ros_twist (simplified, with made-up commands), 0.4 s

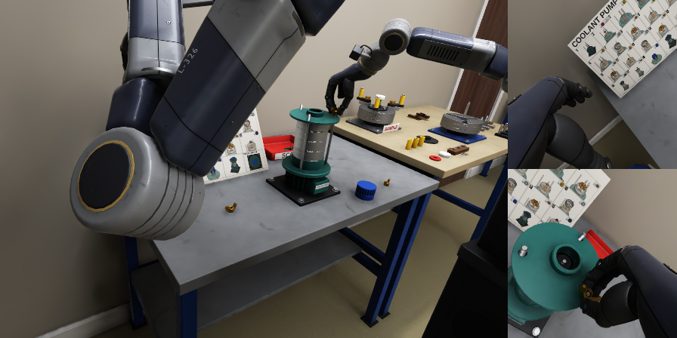R 501 -187 260, 0 -1 -100, 97 23 0, 8, tips 15 36 124, 24 60 125, 6 57 125, -10 43 56, -22 42 51. L 383 329 336, 0 0 -100, -100 0 0, 96, tips 15 12 123, 21 -106 124, 4 -106 125, -13 -107 122, -28 -104 102. Base. Camera -221 424 491, 81 -40 -43, -41 -91 8

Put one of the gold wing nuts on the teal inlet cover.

right_twist: {linear: {x: 0.000, y: 0.000, z: -0.002}, angular: {x: 0.00, y: 0.00, z: 0.00}}
right_gripper: {position: 0.013}
right_thumb: {thumb_x: -0.002, thumb_y: -0.046, thumb_z: 0.013}
right_index: {index_x: 0.004, index_y: 0.033, index_z: 0.009}
right_middle: {middle_x: 0.000, middle_y: 0.022, middle_z: 0.006}
right_ring: {ring_x: 0.000, ring_y: 0.000, ring_z: 0.000}
right_little: {little_x: 0.000, little_y: 0.000, little_z: 0.000}
left_twist: {linear: {x: 0.000, y: 0.000, z: 0.000}, angular: {x: 0.00, y: 0.00, z: 0.00}}
left_gripper: {position: 0.096}
left_thumb: {thumb_x: 0.000, thumb_y: 0.000, thumb_z: 0.000}
left_index: {index_x: 0.000, index_y: 0.000, index_z: 0.000}
left_middle: {middle_x: 0.000, middle_y: 0.000, middle_z: 0.000}
left_ring: {ring_x: 0.000, ring_y: 0.000, ring_z: 0.000}
left_little: {little_x: 0.000, little_y: 0.000, little_z: 0.000}
cmd_vel: {linear: {x: 0.000, y: 0.000}, angular: {z: 0.000}}
